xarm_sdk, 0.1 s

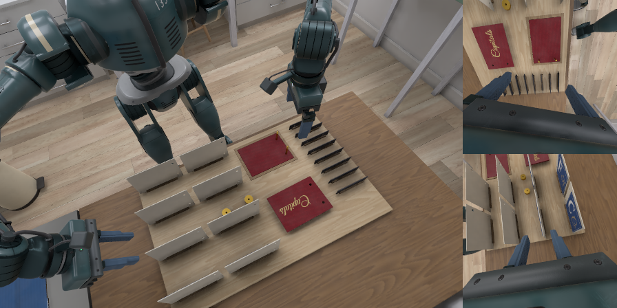R 529 -301 165, 15 55 -82, 98 -18 6, 43. L 501 190 199, 1 0 -100, -88 48 0, 110. Base. Camera 750 -141 700, -45 23 -86, 58 81 -8
right.set_servo_cartesian([528.8, -301.3, 164.7, 176.0, -34.5, 82.0])
right.set_gripper_position(331)
left.set_servo_cartesian([500.9, 189.7, 198.8, -179.9, 0.4, -118.6])
left.set_gripper_position(850)
base.move(0.0, 0.0, 0.0)

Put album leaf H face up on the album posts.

right.set_servo_cartesian([528.8, -301.3, 150.7, 176.0, -34.4, 81.9])
right.set_gripper_position(199)
left.set_servo_cartesian([501.1, 189.9, 198.8, -179.8, 0.4, -118.6])
base.move(-0.1, 0.1, 0.0)
